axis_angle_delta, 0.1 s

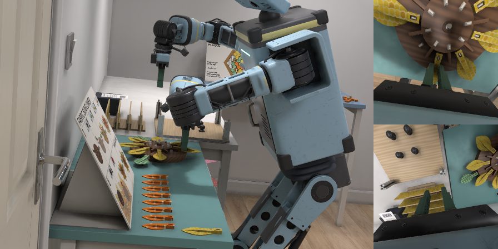R 404 -355 202, 0 0 -100, 1 100 0, 28. L 312 -61 40, 0 0 -100, 1 -100 0, 11. Base. Camera 513 1969 587, -10 -97 -22, -99 7 11

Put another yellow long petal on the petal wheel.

right position: 0.0 0.0 0.0
left position: 0.0 0.0 0.0; gripper: 2.9
base: 0.0 0.0 0.0
